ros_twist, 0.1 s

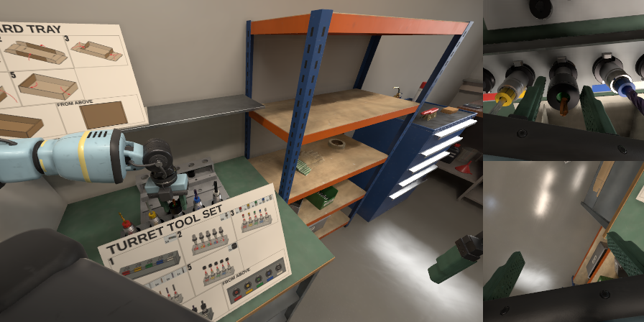R 319 -280 303, 0 1 -100, 17 99 1, 110. L 393 366 145, 0 0 -100, 47 -88 0, 47. Base. Camera 116 30 603, 76 28 -58, 34 -94 0

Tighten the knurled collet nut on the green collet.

right_twist: {linear: {x: 0.000, y: 0.000, z: 0.000}, angular: {x: 0.00, y: 0.00, z: 0.00}}
right_gripper: {position: 0.110}
left_twist: {linear: {x: 0.000, y: 0.000, z: 0.000}, angular: {x: 0.00, y: 0.00, z: 2.16}}
left_gripper: {position: 0.047}
cmd_vel: {linear: {x: 0.000, y: 0.000}, angular: {z: 0.00}}
